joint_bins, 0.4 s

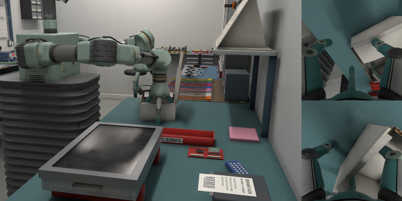R joints 96 21 -103 83 -115 98 113, 552 -110 19, 1 -5 -100, -14 99 -5, 97, tips 0 -55 147, 44 36 146, -49 30 146. L joints 92 25 -82 107 -126 122 51, 442 76 95, -2 0 -100, 98 17 -2, 107, tips 0 62 147, 53 -30 147, -53 -30 146. Torso joints 267. Base. Camera 756 -1368 404, -18 95 -24, 98 19 1

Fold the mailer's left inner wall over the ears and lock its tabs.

128 128 128 128 128 128 128 176 128 128 128 130 124 129 128 128 128 128 128 128 128 128 128 128 196 128 128 128 128 128 128 128 128 128 128 128 128 128
